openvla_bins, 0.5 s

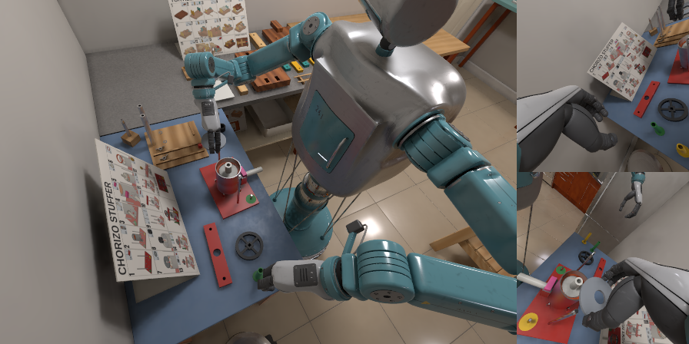R -144 -105 784, -10 54 83, 21 83 -52, 68, tips 16 6 124, 21 90 125, 4 89 125. L 53 229 504, -10 55 83, 99 6 8, 35, tips 15 -22 124, 21 -72 125, 4 -72 125. Base. Camera 840, 10 -55 -83

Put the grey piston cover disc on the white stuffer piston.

159 174 149 129 126 126 142 128 128 128 128 128 128 128 128 128 128 128 128 128 128 128 93 128 128 128 128 128 128 128 128 128 128 128 128
